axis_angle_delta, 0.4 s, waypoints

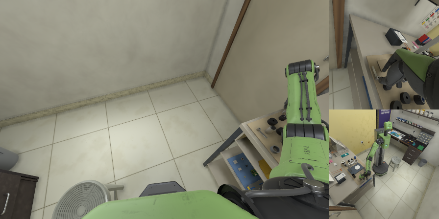R 431 -656 56, 0 0 -100, -55 -84 0, 9, tips 15 29 124, 15 64 125, 6 44 75, -10 40 66. Base. Camera 122 -8 574, 57 -6 -82, -11 -99 0

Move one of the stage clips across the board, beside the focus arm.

position: 0.3 0.2 -2.9; rotation: 0.11 -0.14 0.98 1.4; gripper: 1.0; thumb: 0.0 0.0 0.0; index: 0.0 0.1 0.0; middle: 0.0 0.0 0.0; ring: 0.0 -0.1 0.0
base: 0.0 0.0 0.0
